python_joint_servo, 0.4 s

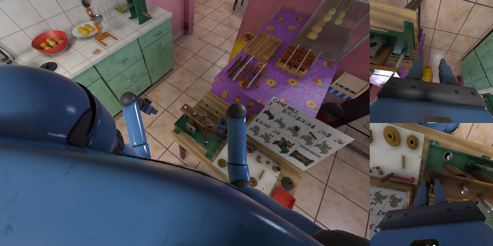R joints -24 11 104 0 -114 15, 457 -48 1016, 1 0 -100, -15 99 0, 18. L joints 40 -3 116 21 -97 -49, 421 396 1014, 41 -11 -90, 26 97 0, 41. Torso joints 825. Base. Camera 88 26 1731, 41 19 -89, 41 -91 0
right.servo_j([-0.419, 0.192, 1.808, -0.002, -1.990, 0.263])
right.gripper.move(0.018)
left.servo_j([0.690, -0.058, 2.033, 0.361, -1.700, -0.852])
left.gripper.move(0.041)
torso.move(0.825)
base.move(0.000, 0.000, 0.000)

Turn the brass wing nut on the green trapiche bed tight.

right.servo_j([-0.420, 0.189, 1.814, 0.002, -1.987, 0.931])
right.gripper.move(0.000)
left.servo_j([0.692, -0.058, 2.032, 0.362, -1.700, -0.853])
